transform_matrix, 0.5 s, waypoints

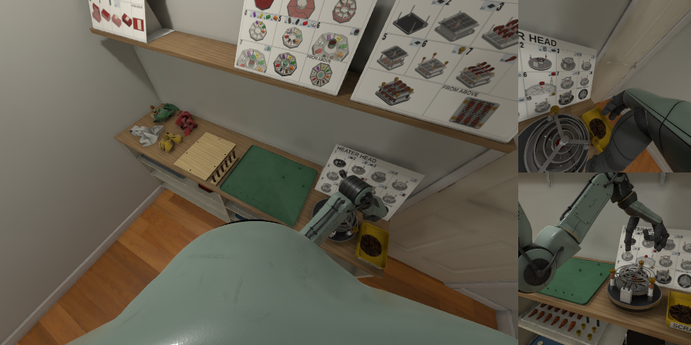R 323 -440 1123, 0 0 -100, -11 -99 0, 90, tips 19 1 149, 31 111 150, 8 111 150, -13 48 80. Base. Camera 101 -7 1807, 56 -5 -83, -10 -100 0
matrix: 0.994 -0.109 -0.003 0.323 -0.109 -0.994 -0.004 -0.440 -0.002 0.005 -1.000 1.123; gripper: 0.090; thumb: 0.019 0.001 0.149; index: 0.031 0.111 0.150; middle: 0.008 0.111 0.150; ring: -0.013 0.048 0.080
base: 0.000 0.000 0.000

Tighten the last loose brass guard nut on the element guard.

done
